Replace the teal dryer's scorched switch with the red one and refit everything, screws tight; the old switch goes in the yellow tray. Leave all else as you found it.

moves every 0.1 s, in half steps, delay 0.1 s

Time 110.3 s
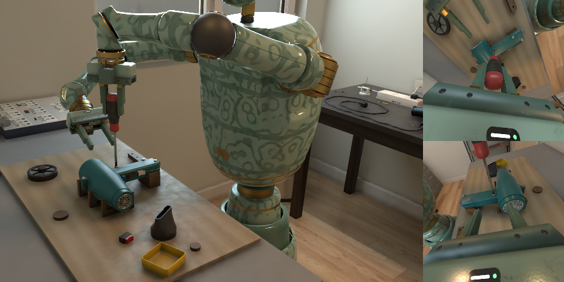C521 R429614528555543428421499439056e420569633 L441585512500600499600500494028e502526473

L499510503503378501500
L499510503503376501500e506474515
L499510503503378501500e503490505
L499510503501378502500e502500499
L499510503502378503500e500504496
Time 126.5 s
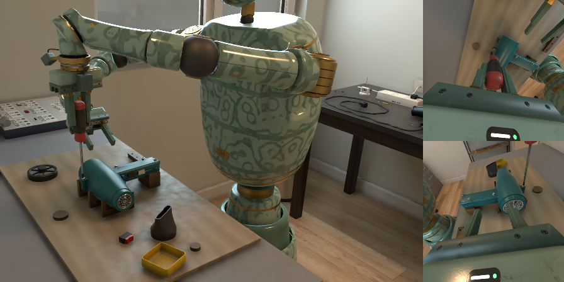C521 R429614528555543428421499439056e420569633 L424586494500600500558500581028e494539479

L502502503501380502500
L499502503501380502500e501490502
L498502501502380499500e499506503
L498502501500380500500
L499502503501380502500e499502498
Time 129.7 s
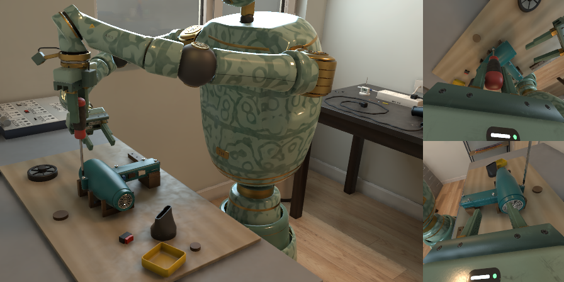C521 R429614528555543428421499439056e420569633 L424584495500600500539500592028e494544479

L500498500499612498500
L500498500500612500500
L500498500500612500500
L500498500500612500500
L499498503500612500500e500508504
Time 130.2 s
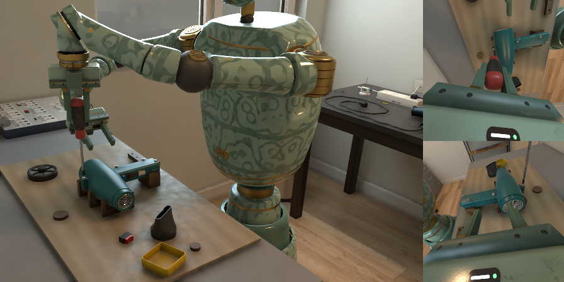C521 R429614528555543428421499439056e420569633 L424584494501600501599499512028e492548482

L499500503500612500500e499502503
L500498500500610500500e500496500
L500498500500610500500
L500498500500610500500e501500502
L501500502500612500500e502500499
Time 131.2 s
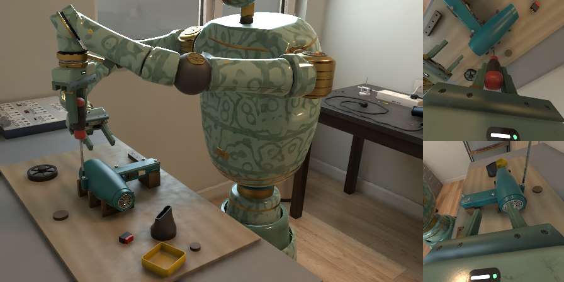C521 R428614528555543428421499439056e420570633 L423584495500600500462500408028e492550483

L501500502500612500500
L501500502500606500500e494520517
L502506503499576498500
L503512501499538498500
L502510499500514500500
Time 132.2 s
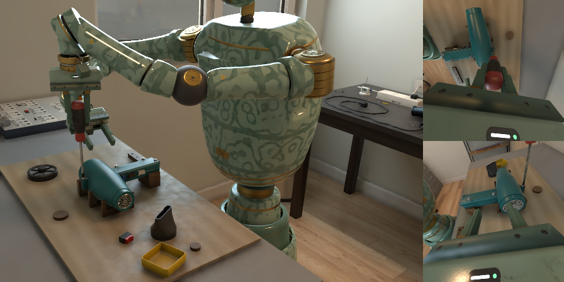C521 R429614528555543428421499439056e420569633 L423586495500600500405500469028e490558488

L501504497500380500500e510464469
L503502496500378500500
L503504496500380500500
L503504496500380500500
L503504496499378498500
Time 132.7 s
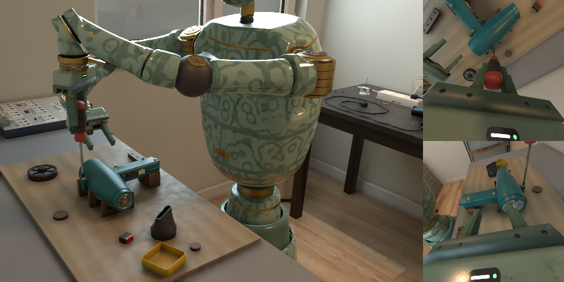C521 R429614528555543428421499439056e420569633 L423586495499600500484500401028e492551482

L503504496501378497500
L503504498501378497500
L504504500499378498500
L504504500499380498500
L504504500502380499500
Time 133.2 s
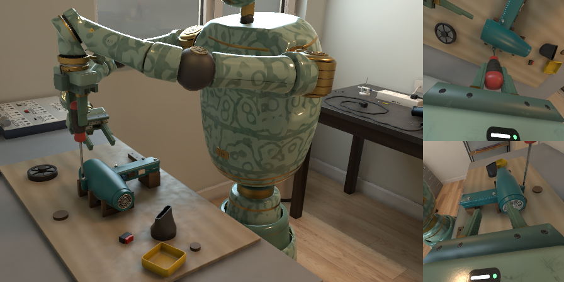C521 R429614528555543428421499439056e420569633 L423586494499600500582501443028e493546480

L504506500502380499500
L504506500502378499500
L503504501502378499500
L503504501502380499500
L501504502502380499500e502478503
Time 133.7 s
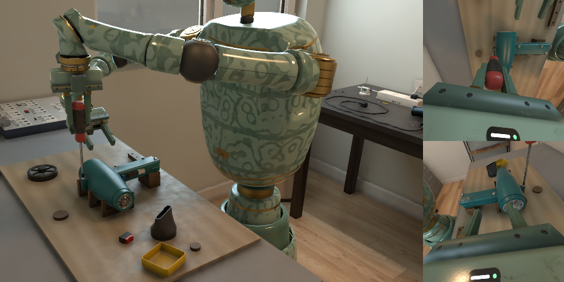C521 R429614528555543428421499439056e420569633 L424586494500600500587500549028e494541478

L501504502502380499500
L501504502502380499500
L501504502500380500500
L501502502500378500500
L501502502500378500500e501496502
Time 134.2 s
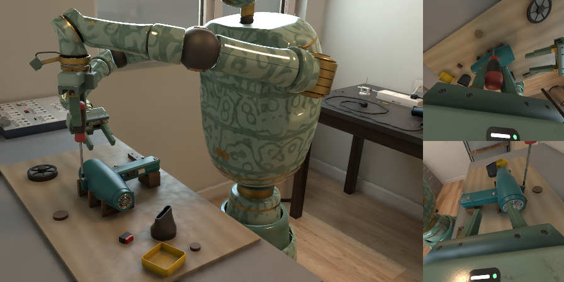C521 R429614528555543428421499439056e420570633 L424586495500600500495500600028e495536480

L498502501500378500500e501504502
L500504500500380500500e500506500
L500504500500380500500
L499504498500380500500e501500502
L499504498500378500500
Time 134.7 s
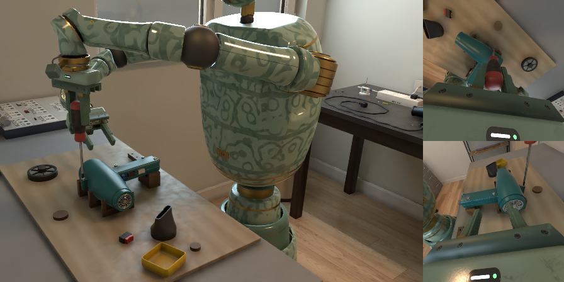C521 R429614528555543428421499439056e420569633 L424586495500600501408500539028e495535480

L499504498500386500500
L502504499498418501500
L502502499497452499500
L501494497499480498500
L501486497
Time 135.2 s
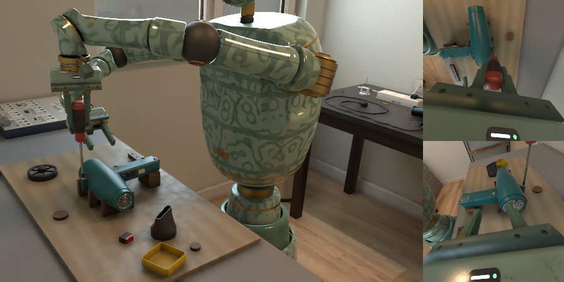C521 R429614528555543428421499439056e420569633 L424586495500600501406501465028e495533481

L501486497498498501500
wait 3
L501498502
hold
L501498502500502500500
hold
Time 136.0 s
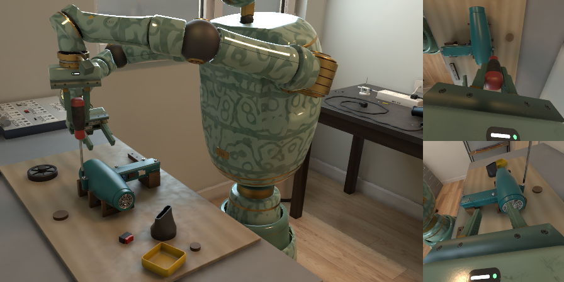C521 R429614528555543428421499439056e420569633 L424584495501600500407501464028e495532482

hold
L504498500500546500500
L506498499500592500500
L504500500500610500500
L503500501500610500500
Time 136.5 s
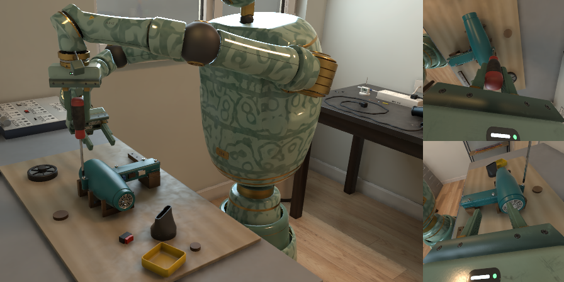C521 R429614528555543428421499439056e420569633 L424584495500600500400500498028e495533481

L503498501500610500500
L503498501500610500500
L503498501499612498500
L502500499499612498500
L502498499500612500500
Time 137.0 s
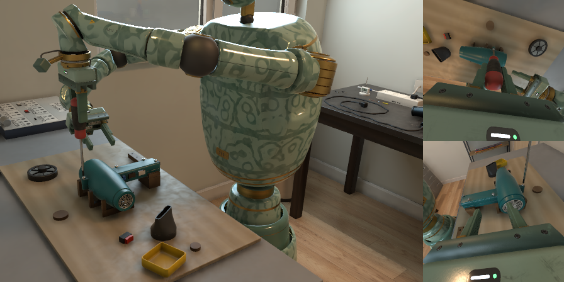C521 R429614528555543428421499439056e420569633 L424584495501600501448500585028e494539479

L502498499500610500500e499512498
L502498499500610500500
L501498502500612500500
L501498502500612500500
L500500500500612500500
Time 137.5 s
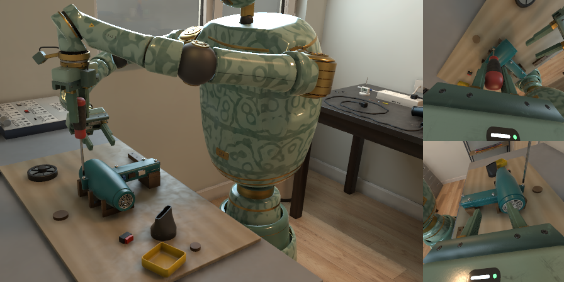C521 R428614528555543428421499439056e420570633 L424584494501600501548499588028e494543479

L500500500498612501500
L500500500498612501500
L498498501500612500500
L498498501500612500500e496508509
L500498500500610500500
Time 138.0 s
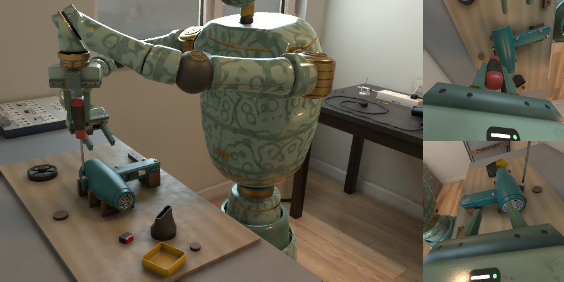C521 R429614528555543428421499439056e420570633 L424584494500600500600500502028e492549481

L500498500500610500500e499500503
L501500502500610500500
L501498502500612500500e500498500
L501498502500612500500e502492499
L500498500500612500500
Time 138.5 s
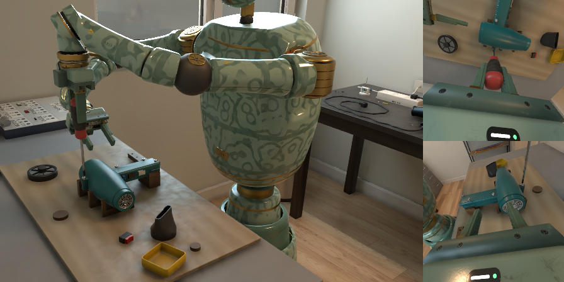C521 R428614528555543428421499439056e420570633 L424584494501600500553500415028e492549482

L501500502500612500500e498500501
L499500503500612500500e502500499
L501498502500612500500e500500500
L502498503500612500500
L504498503500602500500
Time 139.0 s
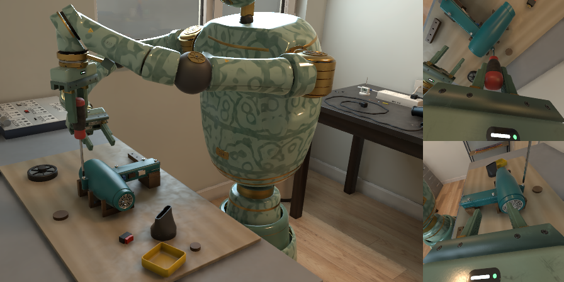C521 R428614528555543428421499439056e420569633 L423584495500600500452500412028e492549483

L501500502500594500500
L501504502502576499500e492532523
L503510501499546498500
L503514501499522498500
L500506500500508500500
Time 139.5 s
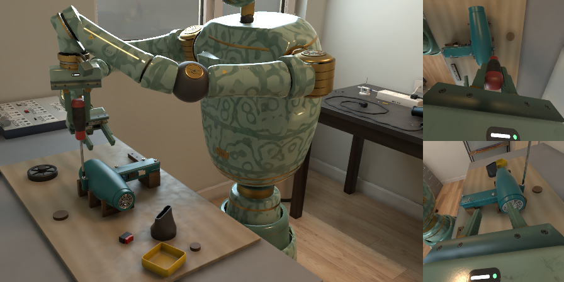C521 R429614528555543428421499439056e420569633 L424585495500600500405501469028e491555486

hold
hold
hold
L502502499500450500500e504486479
L502504499500400500500e511470466
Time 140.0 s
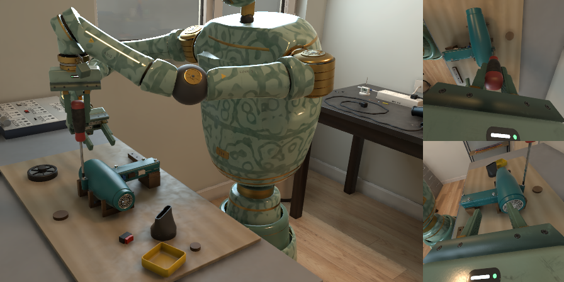C521 R429614528555543428421499439056e420569633 L424585495500600500404500472028e490557488

L500504496500380500500
L501504497500378500500
L503504496499378498500
L503504496499378498500
L503504496499378498500
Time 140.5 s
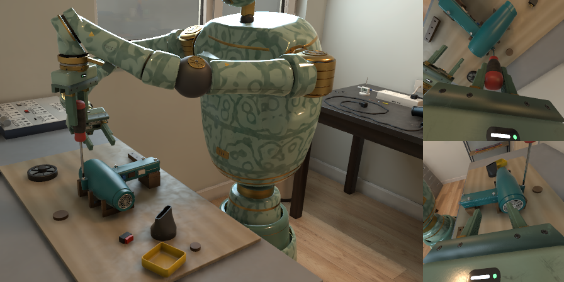C521 R429614528555543428421499439056e420569633 L423586495500600501474500404028e492551482

L503504498499378498500
L503504498499378498500
L505504497499378498500
L505504497502380499500
L505504497502378499500
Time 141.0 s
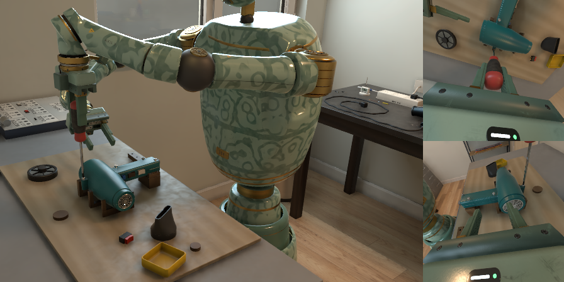C521 R429614528555543428421499439056e420569633 L424586494499600500575500434028e493546480

L504506500501378497500
L503506501501378497500
L503506501501378497500
L503504501501378497500
L503504501502378499500
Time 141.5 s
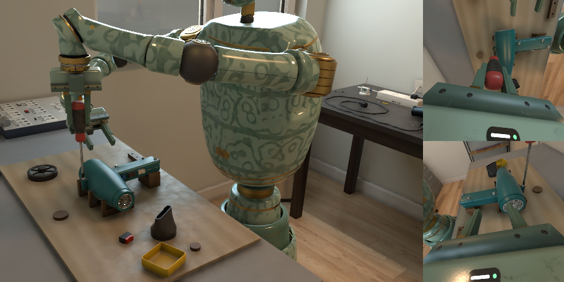C521 R429614528555543428421499439056e420569633 L424586494500600500592500539028e494542478

L503504501500380500500e504476500
L503504501500378500500
L501504502500378500500
L501502502500378500500
L500502500500378500500e497498504
